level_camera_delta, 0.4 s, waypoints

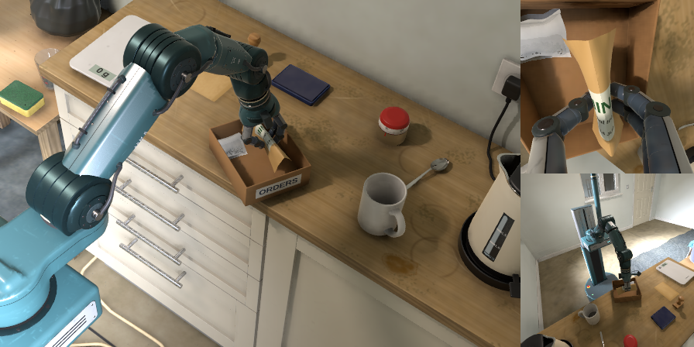R 77 1152 1080, 25 96 12, 86 -27 44, 10, tips 0 -17 122, 10 7 123, -10 8 123. Camera 2067, 4 76 65, 100 -5 0

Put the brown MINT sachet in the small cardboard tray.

R500538500501501501499t500500500i500500500m500499500
